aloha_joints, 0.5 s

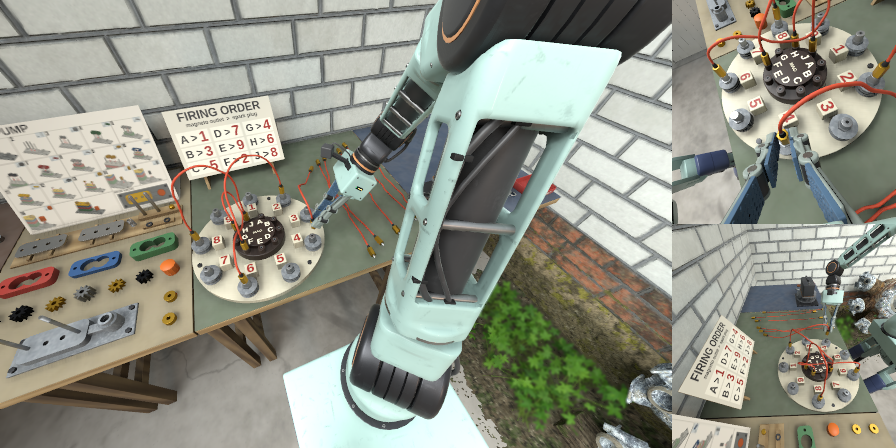R joints 44 13 19 123 35 60 -126, 398 -13 122, 11 57 -81, 98 -19 -1, 16. Torso joints 308. Base. Camera -8 105 591, 60 -25 -76, -38 -92 0
[0.774, 0.229, 0.334, 2.151, 0.613, 1.042, -2.207, 0.11, 0.308, 0.000, 0.000, 0.000]

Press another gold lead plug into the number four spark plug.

[0.785, 0.253, 0.339, 2.171, 0.645, 1.034, -2.260, 0.00, 0.308, 0.000, 0.000, 0.000]
